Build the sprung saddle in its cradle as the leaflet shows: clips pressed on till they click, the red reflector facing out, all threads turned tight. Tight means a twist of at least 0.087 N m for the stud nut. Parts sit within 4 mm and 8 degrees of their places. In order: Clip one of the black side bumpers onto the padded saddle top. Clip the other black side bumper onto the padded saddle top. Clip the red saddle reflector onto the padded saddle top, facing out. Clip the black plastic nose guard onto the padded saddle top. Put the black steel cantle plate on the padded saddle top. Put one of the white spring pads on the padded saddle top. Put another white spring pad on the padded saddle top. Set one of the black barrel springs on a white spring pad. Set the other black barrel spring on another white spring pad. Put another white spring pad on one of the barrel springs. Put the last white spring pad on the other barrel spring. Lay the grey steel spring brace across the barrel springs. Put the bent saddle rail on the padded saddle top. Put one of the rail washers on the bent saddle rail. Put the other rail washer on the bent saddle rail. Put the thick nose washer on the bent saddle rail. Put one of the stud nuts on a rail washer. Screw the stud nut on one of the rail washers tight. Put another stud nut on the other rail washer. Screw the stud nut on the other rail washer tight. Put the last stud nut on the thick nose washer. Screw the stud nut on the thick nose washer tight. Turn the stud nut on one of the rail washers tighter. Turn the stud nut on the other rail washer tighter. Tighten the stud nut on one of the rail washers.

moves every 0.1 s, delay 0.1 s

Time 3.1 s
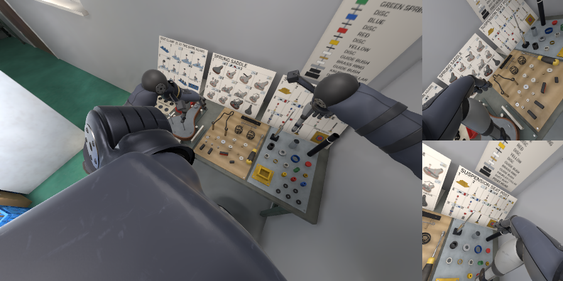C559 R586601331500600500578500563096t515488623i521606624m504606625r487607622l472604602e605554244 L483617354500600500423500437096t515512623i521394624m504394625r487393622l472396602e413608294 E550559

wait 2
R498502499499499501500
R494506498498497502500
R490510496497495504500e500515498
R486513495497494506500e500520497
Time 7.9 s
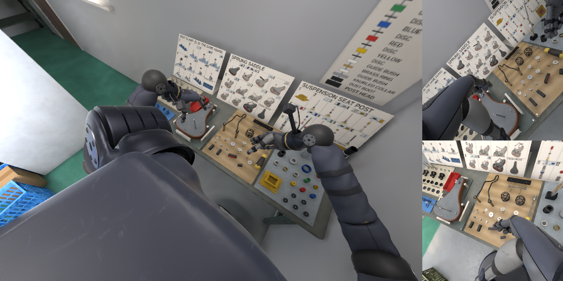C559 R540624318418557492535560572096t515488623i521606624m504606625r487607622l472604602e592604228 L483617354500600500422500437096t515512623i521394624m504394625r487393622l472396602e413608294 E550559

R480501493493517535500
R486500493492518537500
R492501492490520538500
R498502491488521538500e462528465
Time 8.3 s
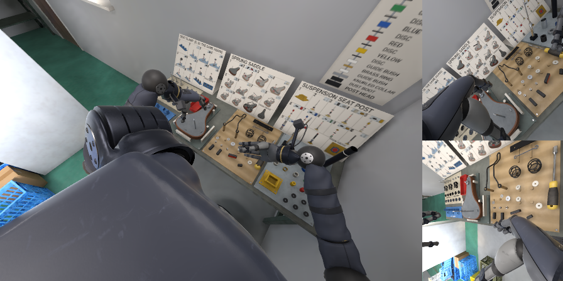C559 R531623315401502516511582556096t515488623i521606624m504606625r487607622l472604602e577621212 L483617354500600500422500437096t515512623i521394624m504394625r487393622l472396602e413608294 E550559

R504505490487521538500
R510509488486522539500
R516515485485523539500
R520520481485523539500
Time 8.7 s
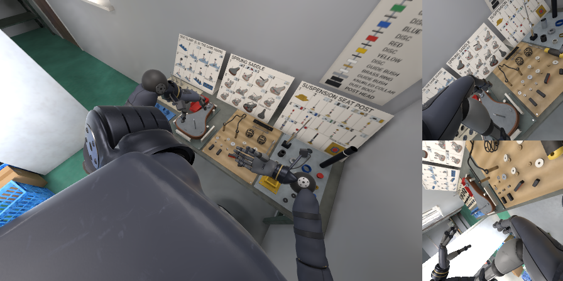C559 R533623313420461546481589542096t515488623i521606624m504606625r487607622l472604602e564628200 L483617354500600500422500437096t515512623i521394624m504394625r487393622l472396602e413608294 E550559

R523526477484523538500e455507459
R525531471484523537500e454502459
R525535466484523536500e456497460
R523539461484522534500
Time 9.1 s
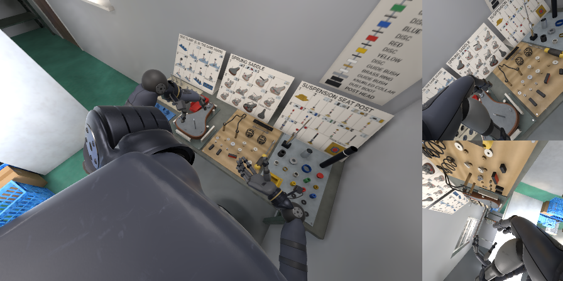C559 R547635302477444580442574535096t515488623i521606624m504606625r487607622l472604602e541631178 L483617354500600500422500437096t515512623i521394624m504394625r487393622l472396602e413608294 E550559

R521541456485522533500
R519542451485522531500
R516542448486521529500
R512540446487521527500
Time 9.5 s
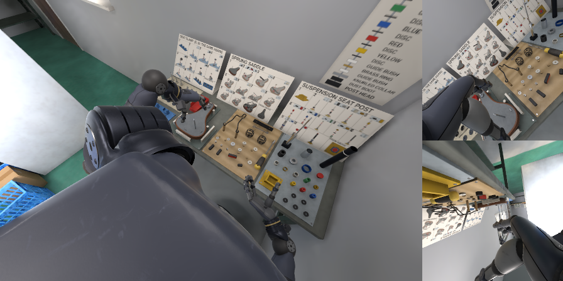C559 R556651286523462590426553541096t515488623i521606624m504606625r487607622l472604602e529627166 L483617354500600500422500437096t515512623i521394624m504394625r487393622l472396602e413608294 E550559

R509538444487520525500
R506534444488518522500
R503530446489517519500
R501526449490516517500
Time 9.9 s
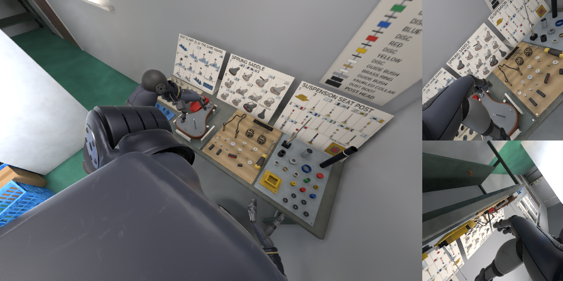C559 R562671259559498580424531557096t515488623i521606624m504606625r487607622l472604602e514616151 L483617354500600500422500437096t515512623i521394624m504394625r487393622l472396602e413608294 E550559

R500522453491514515500
R499518459493512513500
R498514465494510510500
R497511471495508508500
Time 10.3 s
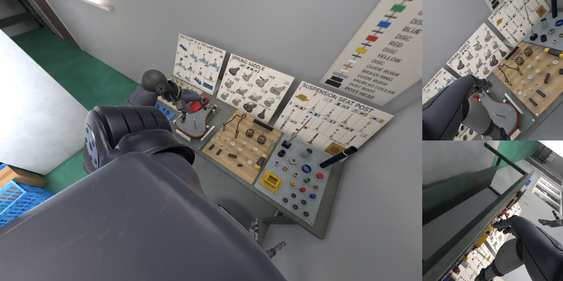C559 R562681239572521566430523568096t515488623i521606624m504606625r487607622l472604602e507608145 L483617354500600500422500437096t515512623i521394624m504394625r487393622l472396602e413608294 E550559

R498508478496507506500
R499505486497504503500
R500502494499502501500
R500500498
